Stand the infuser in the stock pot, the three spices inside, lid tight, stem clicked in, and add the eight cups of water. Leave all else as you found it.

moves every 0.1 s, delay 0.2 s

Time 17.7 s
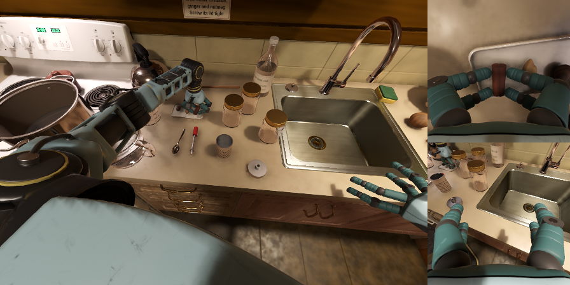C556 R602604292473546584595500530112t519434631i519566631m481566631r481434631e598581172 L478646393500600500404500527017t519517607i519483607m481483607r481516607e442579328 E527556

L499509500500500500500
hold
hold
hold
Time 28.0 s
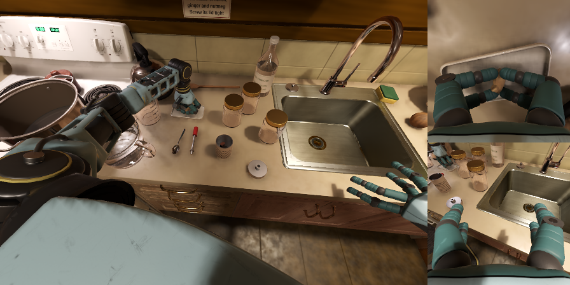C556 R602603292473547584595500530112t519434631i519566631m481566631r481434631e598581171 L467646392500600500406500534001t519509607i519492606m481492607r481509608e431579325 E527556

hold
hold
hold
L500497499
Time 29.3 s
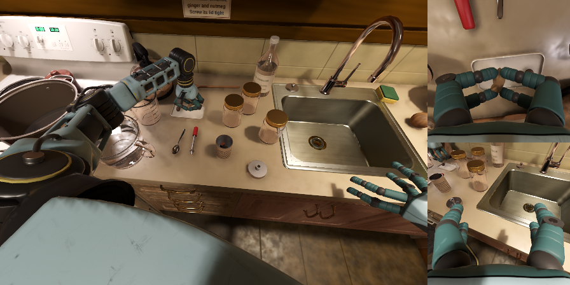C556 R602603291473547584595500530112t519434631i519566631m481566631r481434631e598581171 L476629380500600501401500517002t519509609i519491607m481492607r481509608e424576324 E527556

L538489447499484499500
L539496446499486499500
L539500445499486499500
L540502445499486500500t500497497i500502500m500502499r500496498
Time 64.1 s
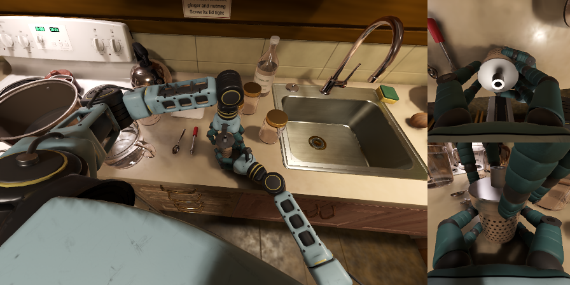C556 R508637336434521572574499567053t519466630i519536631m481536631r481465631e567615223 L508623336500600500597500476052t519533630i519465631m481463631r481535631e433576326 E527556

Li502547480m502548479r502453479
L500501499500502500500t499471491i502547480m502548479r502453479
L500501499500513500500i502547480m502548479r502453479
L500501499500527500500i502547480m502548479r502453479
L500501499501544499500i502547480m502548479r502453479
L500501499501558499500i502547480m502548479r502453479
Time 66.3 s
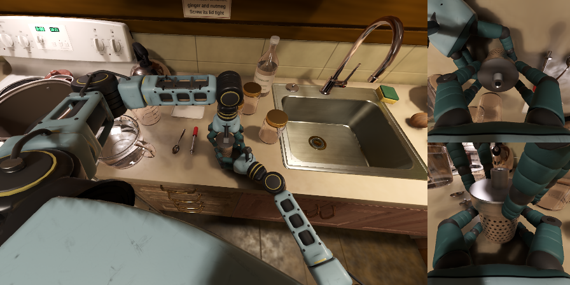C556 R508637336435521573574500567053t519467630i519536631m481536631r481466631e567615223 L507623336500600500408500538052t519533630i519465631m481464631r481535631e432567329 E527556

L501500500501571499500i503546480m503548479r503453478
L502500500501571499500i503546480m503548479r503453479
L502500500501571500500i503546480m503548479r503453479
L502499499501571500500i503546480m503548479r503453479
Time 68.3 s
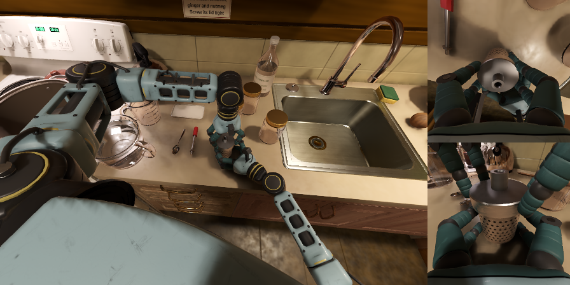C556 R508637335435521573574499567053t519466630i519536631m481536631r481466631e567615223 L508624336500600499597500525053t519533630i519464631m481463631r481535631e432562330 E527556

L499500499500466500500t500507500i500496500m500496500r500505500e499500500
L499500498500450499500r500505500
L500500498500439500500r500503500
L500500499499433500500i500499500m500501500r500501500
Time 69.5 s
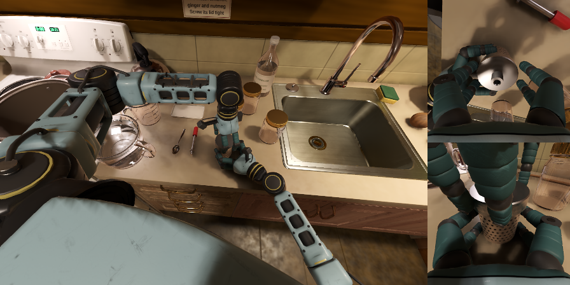C556 R508637335434521572574500567053t519466630i519536631m481536631r481465631e567615223 L507624336500600500444500583066t519541631i519459631m481459631r481541631e431566329 E527556

L501499499499431500500
L500500499499431500500
L500499499500431500500e500504499
L500500498500431500500
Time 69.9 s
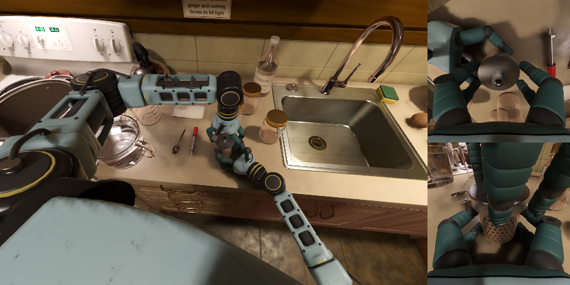C556 R508637335434521572574500567053t519466630i519536631m481536631r481465631e567615223 L508624336500600500404500527066t519541631i519459631m481459631r481541631e432568329 E527556

L500499499500431500500
L500500499499431500500
L500500499499432500500
L500500499500432500500e501505499
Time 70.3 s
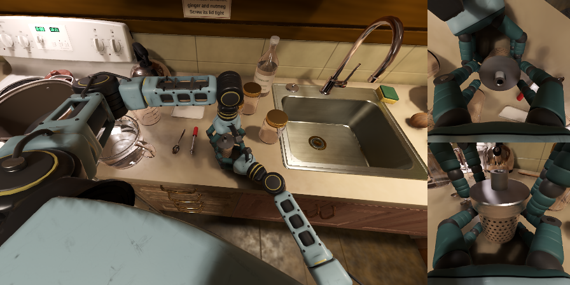C556 R508637335434521572574500567053t519466630i519536631m481536631r481465631e567615223 L508624336500600500419500441066t519541631i519459631m481459631r481541631e432569328 E527556

L500499499500432500500
L500499498500431500500
L500499498499436500500
L500500499500446500500
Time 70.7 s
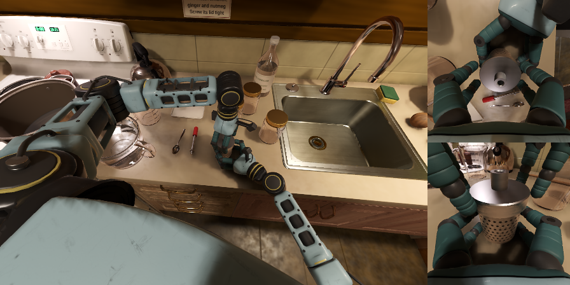C556 R508637335434521572574500567053t519466630i519536631m481536631r481465631e567615223 L508623336500600500475500403066t519541631i519459631m481459631r481541631e432571328 E527556

L500500499500462500500t500494501i500505500m500505500r500495500
L500499499500479500500
L501499499500491500500i500505500m500505500r500500499
Lt500501500i500505500m500505500r500502500
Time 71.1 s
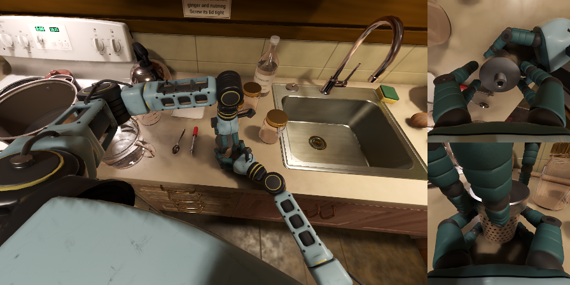C556 R508637335434521572574500567053t519466630i519536631m481536631r481465631e567615223 L507624336500600500534500406062t519539631i519461631m481460631r481540631e432573327 E527556

Li500505500m500501500r500502500
Li500501500
Lt500492499i500508499m500509499r500488499
Lt500484498i500518497m500520497r500477497
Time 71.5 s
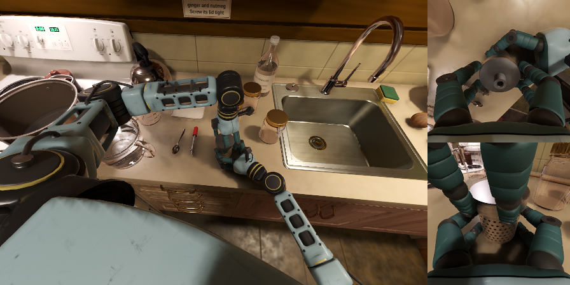C556 R508637335434521572574500567053t519466630i519536631m481536631r481465631e567615223 L508623336500600500538500407059t519540631i519465631m481463631r481542631e432573327 E527556

Lt500480496i500527493m500528493r500470494
hold
Li500527493
Lt499483497
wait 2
L500499499500513500500
L500499498500527500500e499494502
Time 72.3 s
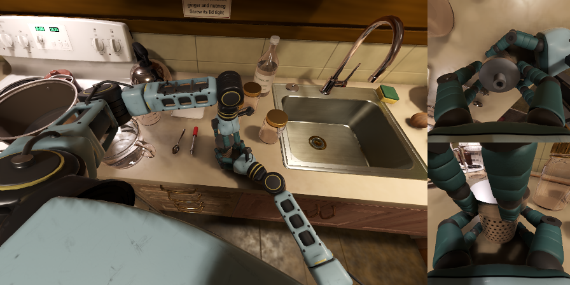C556 R508637335434521572574500567053t519466630i519536631m481536631r481465631e567615223 L508624336500600500538500407054t519536631i519466631m481465631r481538631e432573327 E527556

L500499499500546500500
L500498499500559500500
L500498499500568500500
L500498499501571499500
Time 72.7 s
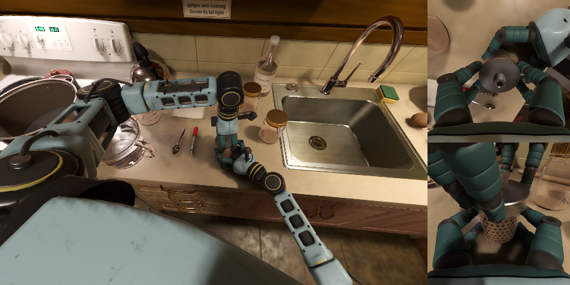C556 R508637335434521572574500567053t519466630i519536631m481536631r481465631e567615223 L508624336500600500485500401054t519536631i519466631m481465631r481538631e432572328 E527556

L500498499501572499500e500490503
L500498499501572500500
L499498500501572500500
Rt499530492i501452478m501451478r501546480 L500498500501570500500
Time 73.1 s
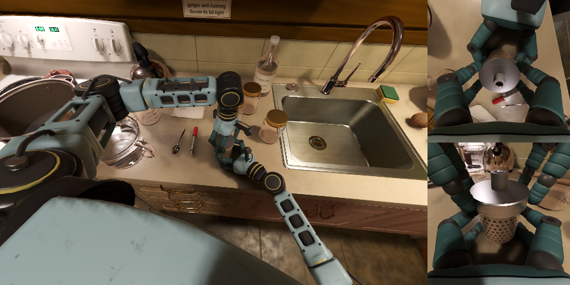C556 R508637336434521572574500567053t519466630i519536631m481536631r481465631e567615223 L508624336500600500423500437054t519536631i519466631m481465631r481538631e432569328 E527556

L500498500500562500500
L500498500500550500500
L500498500501531500500
L500498500501515500500
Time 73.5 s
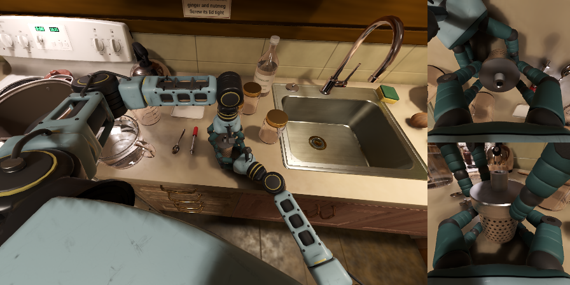C556 R508637336435521573574500567053t518466631i519536631m481536631r481465631e567615223 L508624336500600499401500511054t519536631i519466631m481465631r481538631e432568329 E527556

hold
hold
hold
L500497500501509499500
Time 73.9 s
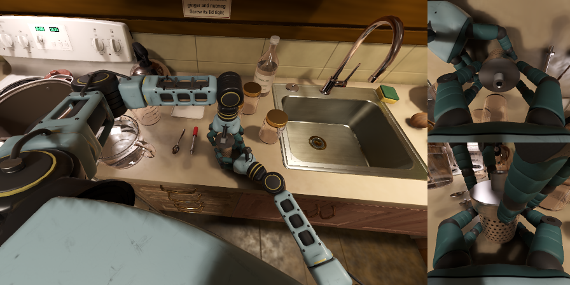C556 R508637336435521573574500567053t518466631i519536631m481536631r481465631e567615223 L507624336500600500402500519054t519536631i519466631m481465631r481538631e432567329 E527556

L500497500501520499500
L500498500501534500500
L501498500501543500500e501493502
L501497501501543500500
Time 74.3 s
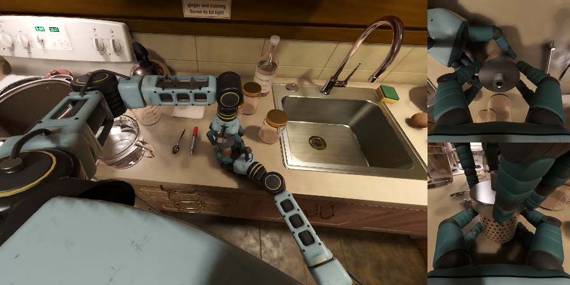C556 R508637336435521573574500567053t518466631i519536631m481536631r481465631e567615223 L507624336500600500410500543054t519536631i519466631m481465631r481537631e431567329 E527556

L501497501500536500500
L500497500500523500500
hold
hold
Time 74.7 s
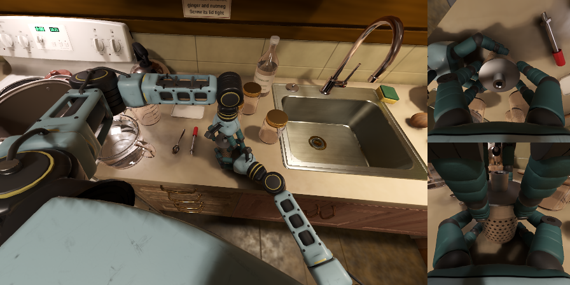C556 R508637336435521573574500567053t518466631i519536631m481536631r481466631e567615223 L507624336500600499432500573054t519536631i519466631m481465631r481537631e432565329 E527556

L501498500
hold
hold
L501497500501509499500
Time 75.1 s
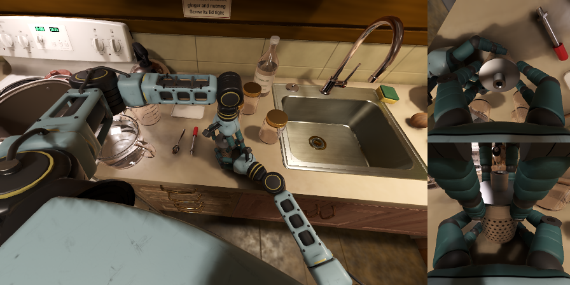C556 R508637336435521573574500567053t518466631i519536631m481536631r481466631e567615223 L507624336500600499434500575054t519536631i519466631m481465631r481537631e432565329 E527556

L501497500501520499500
L501497500501534499500
L501497500501543499500
L501497500501543500500
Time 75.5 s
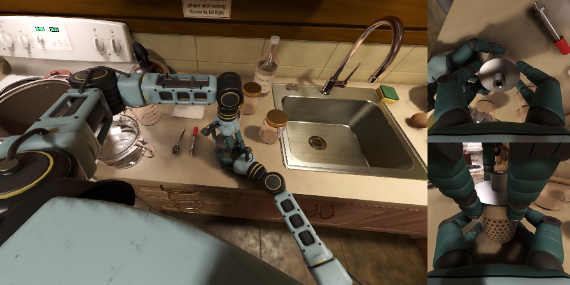C556 R508637336435521573574500567053t518466631i519536631m481536631r481466631e567615223 L507624336500600500456500590054t519536631i519466631m481465631r481537631e432565329 E527556

L501497500501536500500
L501497500501523500500
L501497500500512499500
hold
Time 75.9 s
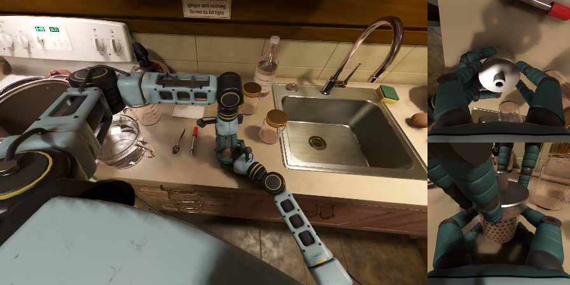C556 R508637336435521573575500567053t518466631i519536631m481536631r481465631e567615223 L507624336499600500492500600053t519535631i519466631m481465631r481537631e432565330 E527556

hold
hold
hold
L501497500501507500500
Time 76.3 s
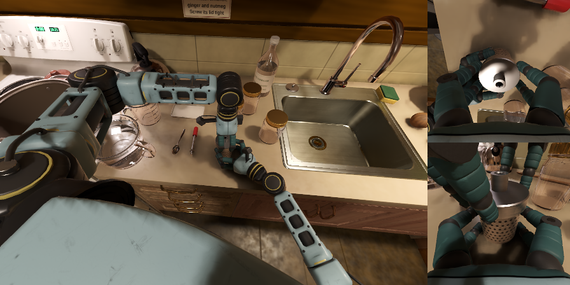C556 R508637336435521573575500566053t518466631i519536631m481536631r481465631e567615223 L507624336500600499494501600053t519535631i519466631m481465631r481537631e432565330 E527556

L501497500501515500500
L501497500501526499500
L501497500501533499500
L501497500501533499500e500495501
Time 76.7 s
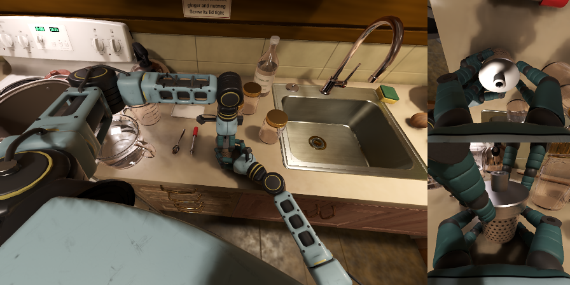C556 R508637336435521573575500566053t518466631i519536631m481536631r481465631e567615223 L507624336500600500512500599053t519535631i519466631m481465631r481538631e432564330 E527556

L501497499501528500500
Ri500454479m500454479r500548479 L501497499500519500500t498485498i501529492
R498500496500496500500
Rt500533490i500455481m500456481
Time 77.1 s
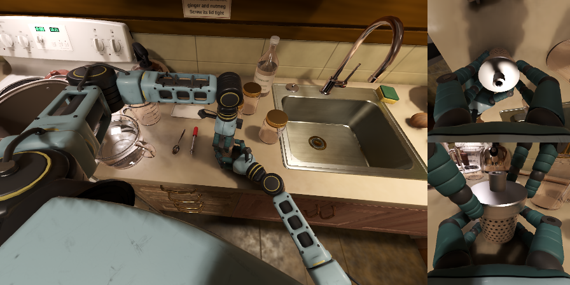C556 R508637336437521575577500564054t518464632i519534630m481534630r481464631e567616222 L507624336500600500536500593054t521534631i519465631m481466631r481536631e432563330 E527556

hold
R499499496
hold
Rt500517497i500475494m500476494r500527494 L501497500501503499500t499492499i501515497m501514497r501487498
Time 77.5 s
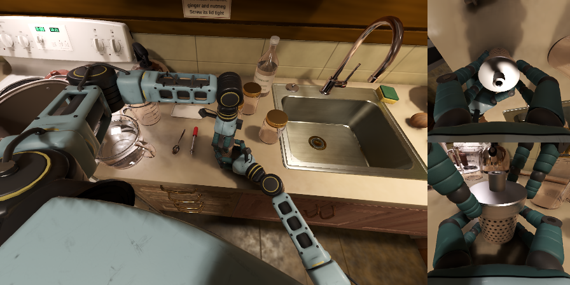C556 R508637336438521575577500564054t519464632i519534630m481534630r481464631e566616222 L507624336500600499537501593054t521535631i519465631m481466631r481536631e432563330 E527556

Rt499500500i500501500m500500499r500501500 L501496500501498500500t500500499i500499500m500499500r500499500
Rt500498500i500502500m500502500r500498500 L500496500501496500500t500502500i500498500m500498500r500502500
Rt500496500i500504500m500503500r500496500 Lt500504500i500497500m500496500r500505500
Rt500491500i500508501m500509501r500491500 L500497499t499506500i500496500m500495500r500507500
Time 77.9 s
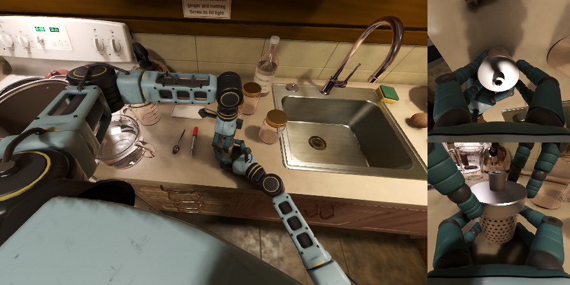C556 R508637336436521574576500565058t518463632i519537630m481537629r481462631e567616222 L508624336500600500534500594059t521536631i519461631m481463631r481537631e432563330 E527556

Ri500509501m500510501r500491500 Lt498506500i500496500m500495500
Rt500495500i500507501m500507501r500495500 Lt498504500m500496500r500502500
Rt500499499i500503500r500499499 Lt498501500i500499500m500498500
Rm500500501
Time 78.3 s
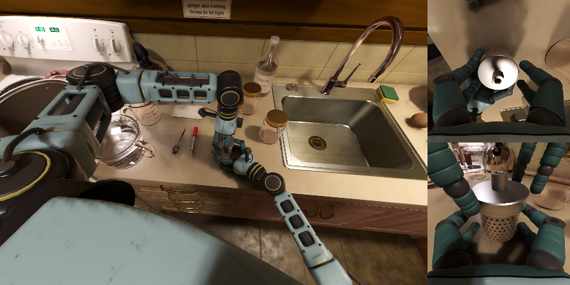C556 R508637335434521572574500567075t518455632i519545631m481545631r481454632e567616223 L507623336500600500534500594069t520542631i519457631m481458631r481542631e432563330 E527556

Ri500499500 Li500501500
Rm500499500
hold
R502499497 L500497499
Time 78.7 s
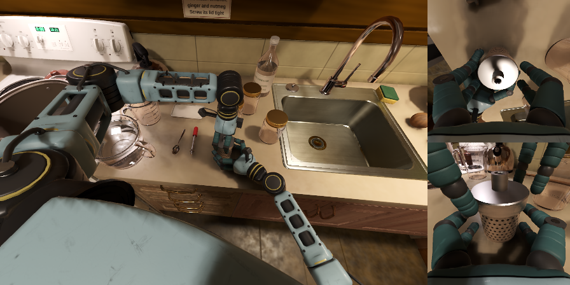C556 R508637335434521572574500567074t518455631i519545631m481545631r481455631e567615223 L507623336500600500534500594068t519542631i519458631m481458631r481542631e432563330 E527556

R508497490 L500485499
R517493481 L500472499500498500500
R526485471 L499464499500493500500
R532477464501500501500t500508500i500492500m500492500r500508500 L498464500499485501500t500492500i500507500m500507500r500493500
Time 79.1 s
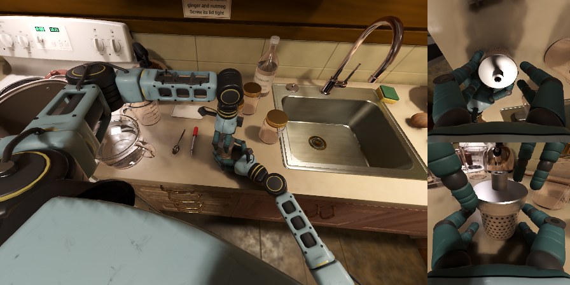C556 R510637333434521572574500567074t518455631i519545631m481545631r481455631e569615220 L507620336500600500533500594068t519542631i519458631m481458631r481542631e432562330 E527556

R534469461t500513500i500487500m500488500r500513500 L495476502498475502500t500487500i500512500m500512500r500488500
R534464462502500501500t500513500m500488500r500513500 L494488504498466502500t500488500i500512500m500512500r500488500e500493501
R534463462502499501500t500504500i500494500m500494500r500506500 L492498505498462503500t500489500i500512500m500512500r500488500
R533467464502499502500t500514498i500478496m500478496r500522496 L492501506498460503500t500495500i500505500m500505500r500495500
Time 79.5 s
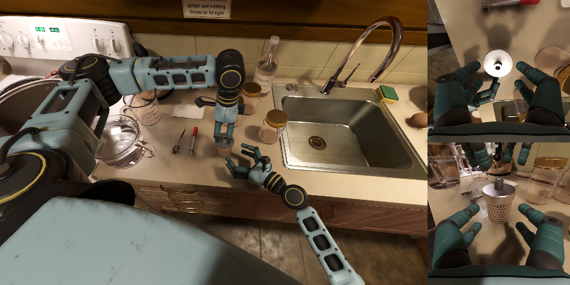C556 R523626320435520573574500567051t518467631i519534631m481534631r481466631e579612208 L506610338499600498503502600046t519530631i519468631m481468631r481532631e431559331 E527556

R529474468502499502500t500505499i500492499m500493499r500507499 L491502505498460503500t500496500i500505500m500505500r500495500
R522482475t500517496i500477494m500477494r500523494 L491501505498459502500t500498500i500505499m500505499r500496499
R513490484t500496502i500507502m500507502r500493502 L491501505498459502500t500492498i500513497m500513497r500487497
R505495492t500494502m500508502 L491501506498459502500t500497499i500506499m500506499r500495499
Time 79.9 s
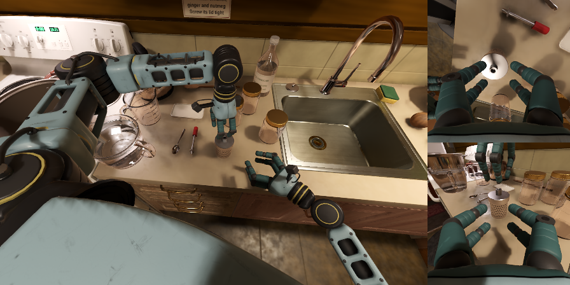C556 R531618310434518573574500567029t519476629i519521629m481522629r481478629e588606196 L503611339497600495463503593036t519526631i519474631m481473631r481527631e429558330 E527556

Ri500513503 L491502506497460503500t500501501i500499501m500499501r500501501
L491502506497460503500t500504501
L491502505498460503500t500503501i500495501r500504501
L491502505498459503500m500498500e493498498
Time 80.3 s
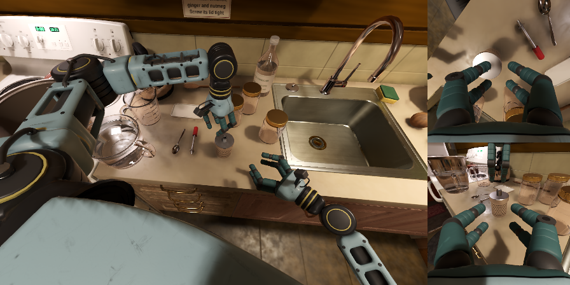C556 R533617308434518573574500568042t518470631i519529631m481529631r481471631e589605194 L500611342498600491424504565030t519524631i519478631m481477631r481523631e427559330 E527556

Rm500501500 L491502505499459504500
L491502505499459504500
L492503505498460505500
L492504505498460506500
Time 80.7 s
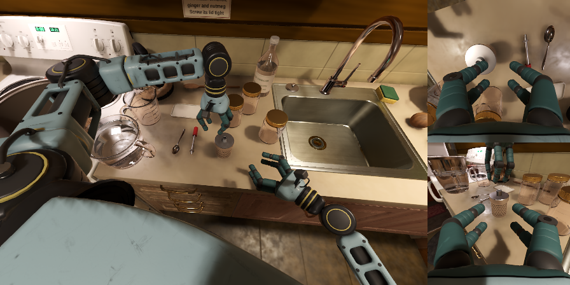C556 R533617308434518573574500568044t518470631i519530631m481530631r481470631e589605194 L497613344498599488401500517034t519525631i519475631m481475631r481525631e425559329 E527556

L491505505498460507500
L491505505498460507500
L491504505498460507500
L491504505498460507500
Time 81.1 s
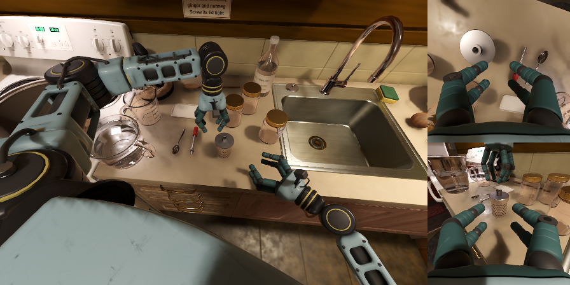C556 R533617308434518573574500568044t518470631i519530631m481530631r481470631e589605194 L495614346497599485403493476034t519525631i519475631m481475631r481525631e424560329 E527556

L492504505499460508500e499498500
L492504506499460508500
L492504506499460507500
L491504505498460507500
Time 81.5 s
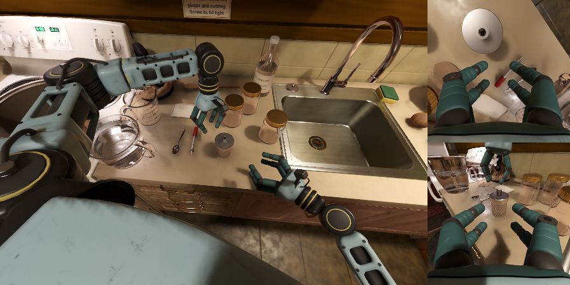C556 R533617308434518573574500568044t518470631i519530631m481530631r481470631e589605194 L492616348496598482425485435034t519525631i519475631m481475631r481525631e424560328 E527556

L491505505498460507500
L491505505498461508500
L491505505499461508500
L491506505499461509500
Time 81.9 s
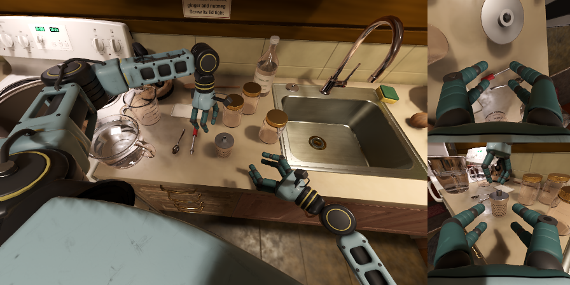C556 R533617308434518573574500568044t518470631i519530631m481530631r481470631e589605194 L489617350497597477469478407034t519525631i519475631m481475631r481525631e422561328 E527556

L491506505499460510500
L492507505499460511500
L492507505499461511500e502499501
L492507505499461512500
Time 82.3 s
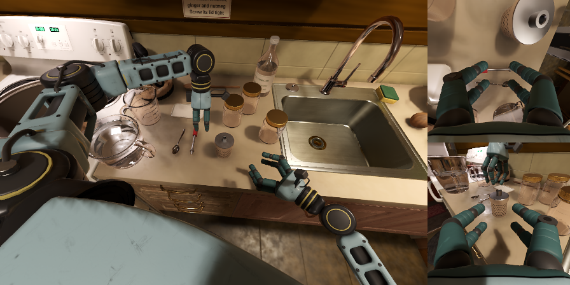C556 R533617308434518573574500568044t518470631i519530631m481530631r481470631e589605194 L486619352497597475511476404034t519525631i519475631m481475631r481525631e422562327 E527556

L492507505499461512500
L492507505499461512500
L491507505499462512500
L491507505499462512500
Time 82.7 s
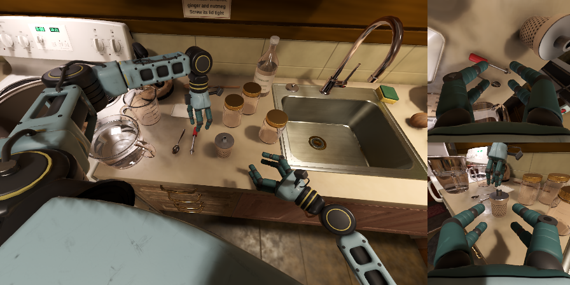C556 R533617308434518573574500568044t518470631i519530631m481530631r481470631e589605194 L483623354496596472560480423034t519525631i519475631m481475631r481525631e422562328 E527556

L491507505499461512500
L492508505499461511500
L492507505499462511500
L493506504499465510500e501499501
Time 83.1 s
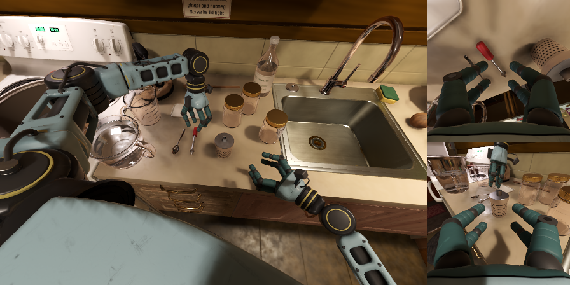C556 R533617308434518573574500568044t518470631i519530631m481530631r481470631e589605194 L480625356496595468590490458034t519525631i519475631m481475631r481525631e422563327 E527556

L494505503499471509500
L495504502499478507500
hold
hold
